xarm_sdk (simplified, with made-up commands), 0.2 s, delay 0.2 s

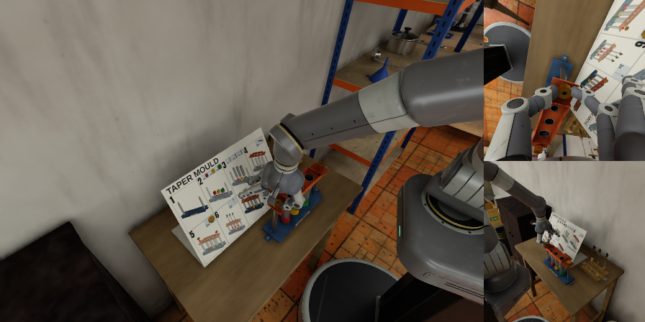R 481 76 187, 5 -8 -100, 100 -6 5, 19, tips 0 -22 175, 30 109 169, 0 20 178, -30 108 170. Base. Camera 380 552 822, 30 -65 -69, -91 -41 -1
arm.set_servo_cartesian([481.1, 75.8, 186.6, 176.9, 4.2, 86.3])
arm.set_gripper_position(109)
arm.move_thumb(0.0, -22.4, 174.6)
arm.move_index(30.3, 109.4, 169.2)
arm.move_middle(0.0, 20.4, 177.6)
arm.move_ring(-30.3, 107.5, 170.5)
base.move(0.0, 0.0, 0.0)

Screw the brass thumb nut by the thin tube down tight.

arm.set_servo_cartesian([481.0, 75.8, 187.4, 173.0, 4.1, 35.7])
arm.set_gripper_position(24)
arm.move_thumb(0.0, 1.0, 164.3)
arm.move_index(30.3, 102.7, 172.5)
arm.move_middle(0.0, -19.6, 156.6)
arm.move_ring(-30.3, 101.6, 173.2)
base.move(-0.2, 0.0, 0.0)
